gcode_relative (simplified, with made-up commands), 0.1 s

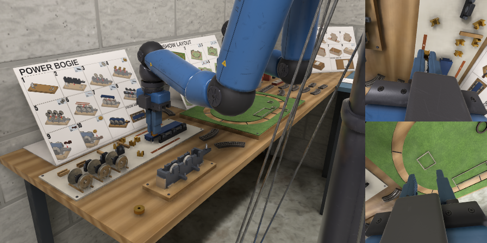R 306 -400 117, 0 0 -100, -64 -77 0, 40. L 439 -16 80, 0 -1 -100, 96 -29 0, 10. Base. Camera 33 772 460, 34 -86 -37, -93 -37 0

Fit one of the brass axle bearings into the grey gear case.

T2 G91 G1 X-18.1 Y6.3 Z2.1 A0.1 B-0.1 C0.2 S6.3
